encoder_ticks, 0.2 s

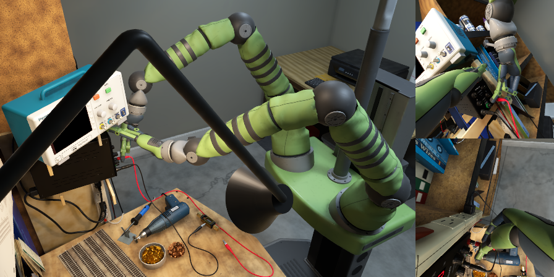R joints -19 25 -30 92 7 44 93, 712 -264 1144, 42 69 -58, 0 -64 -76, 11, tips 17 22 147, 15 63 143, 6 33 80. L joints -34 41 -4 97 -30 -23 9, 694 -202 1163, 44 -46 -77, -52 57 -63, 36, tips 63 -122 85, 27 -162 112, 4 -183 106. Torso joints 519. Camera 871 675 1848, -37 -73 -57, -89 45 0
1833,2334,1706,3100,2131,2554,3111,11,17,22,147,15,63,143,6,33,80,1665,2516,1997,3155,1711,1783,2151,36,63,-122,85,27,-162,112,4,-183,106,519

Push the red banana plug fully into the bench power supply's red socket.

1832,2326,1703,3107,2128,2556,3110,6,16,22,146,15,59,144,6,33,82,1677,2526,2013,3143,1689,1843,2170,21,63,-122,85,27,-163,112,5,-146,142,518
